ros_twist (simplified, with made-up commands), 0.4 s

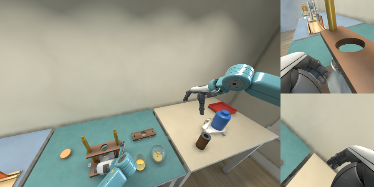R 431 -398 370, 0 0 -100, 100 0 0, 96, tips 15 -12 123, 21 106 124, 4 106 125. L 424 96 51, 50 4 -86, 8 -100 0, 52, tips 15 -13 124, 21 -81 126, 4 -80 125. Base. Camera 135 -24 685, 82 -23 -53, -27 -96 0

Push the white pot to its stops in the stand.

right_twist: {linear: {x: 0.000, y: 0.000, z: 0.000}, angular: {x: 0.00, y: 0.00, z: 0.00}}
right_gripper: {position: 0.096}
right_thumb: {thumb_x: 0.000, thumb_y: 0.000, thumb_z: 0.000}
right_index: {index_x: 0.000, index_y: 0.000, index_z: 0.000}
right_middle: {middle_x: 0.000, middle_y: 0.000, middle_z: 0.000}
left_twist: {linear: {x: 0.015, y: 0.002, z: -0.001}, angular: {x: 0.00, y: 0.00, z: 0.00}}
left_gripper: {position: 0.053}
left_thumb: {thumb_x: 0.000, thumb_y: 0.000, thumb_z: 0.000}
left_index: {index_x: 0.000, index_y: 0.000, index_z: 0.000}
left_middle: {middle_x: 0.000, middle_y: 0.000, middle_z: 0.000}
cmd_vel: {linear: {x: 0.000, y: 0.000}, angular: {z: 0.000}}
